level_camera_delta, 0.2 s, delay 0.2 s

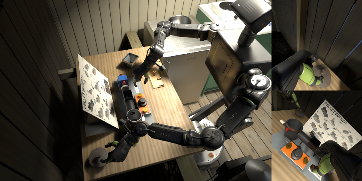R 25 821 732, 2 100 0, -92 2 -40, 26, tips 14 18 124, 15 75 125, 6 43 74, -10 40 66, -21 39 60. L -151 860 324, -75 65 16, 20 -2 98, 35, tips 15 -12 124, 15 -81 125, 6 -44 74, -10 -40 66, -21 -39 60. Base. Camera 970, 0 77 64, 100 0 0

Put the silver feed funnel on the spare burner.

R500500500500500500570t500450486i505549486m497565541r494554549l496526543 L500500500500500500499t500500500i500500500m500500500r500500500l500500500 B500500500
